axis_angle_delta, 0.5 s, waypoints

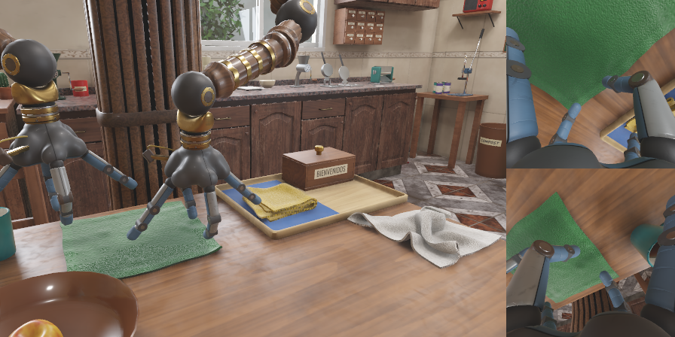R 414 -328 96, -1 3 -100, -99 -16 0, 61, tips 0 -41 179, 146 0 157, 0 40 178, -146 0 158. L 500 -68 43, -11 4 -99, -99 -3 10, 66, tips 0 43 178, 143 0 160, 0 -42 178, -145 0 159. Base. Camera 1167 -307 389, -83 47 -30, 49 87 0

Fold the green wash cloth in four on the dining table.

right position: 0.1 0.9 -1.3; rotation: 0.01 -0.55 -0.84 0.6; thumb: 0.0 0.0 0.0; index: 0.0 0.0 0.0; middle: 0.0 0.0 0.0; ring: 0.0 0.0 0.0
left position: -1.9 -0.3 2.1; rotation: -0.28 -0.83 0.48 6.6; gripper: 5.4; thumb: 0.0 -0.6 -0.1; index: 0.0 0.0 0.0; middle: 0.0 1.0 -0.2; ring: 0.2 0.1 0.1
base: 0.0 0.0 0.0
